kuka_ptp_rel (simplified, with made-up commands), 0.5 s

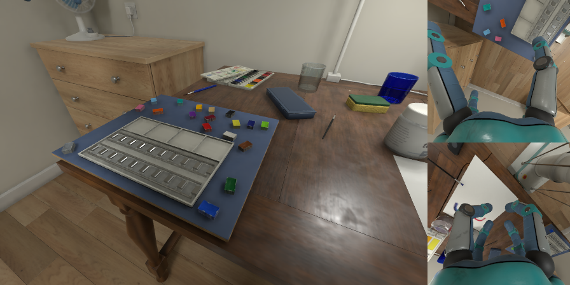R joints 71 77 -58 134 97 -90 -18, 336 -270 209, 1 1 -100, 0 100 1, 34, tips 0 -24 123, 24 0 123, 0 24 123, -24 0 123. L joints 51 88 -30 86 -83 98 -95, 454 522 283, 13 -10 -99, -31 -95 5, 126, tips 0 73 123, 96 0 108, 0 -73 123, -96 0 108. Torso joints 419. Base. Head 29 37. Camera 153 42 266, 70 39 -60, 48 -87 0

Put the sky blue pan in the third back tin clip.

R: PTP_REL {A1 0.12, A2 -0.01, A3 0.06, A4 0.02, A5 0.12, A6 -0.09, A7 0.08}
L: PTP_REL {A1 7.42, A2 -19.02, A3 -7.60, A4 -18.82, A5 -15.26, A6 0.35, A7 -19.12}
